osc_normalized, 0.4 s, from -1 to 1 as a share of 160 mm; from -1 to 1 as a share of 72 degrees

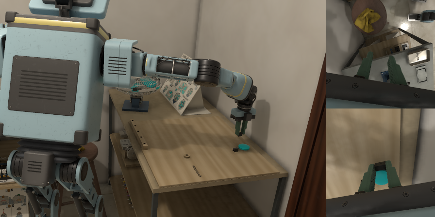R 247 -788 70, 1 0 -100, 49 -87 0, 23. L 464 221 240, 0 0 -100, -98 17 0, 32. Base. Camera -1245 -502 754, 93 6 -37, 9 -99 7

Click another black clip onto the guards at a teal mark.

[0.273, 0.393, 0.264, 0.004, 0.001, 0.062, 0.99, 0.000, 0.000, 0.000, 0.000, 0.000, 0.000, 0.41, 0.000, 0.000, 0.000]
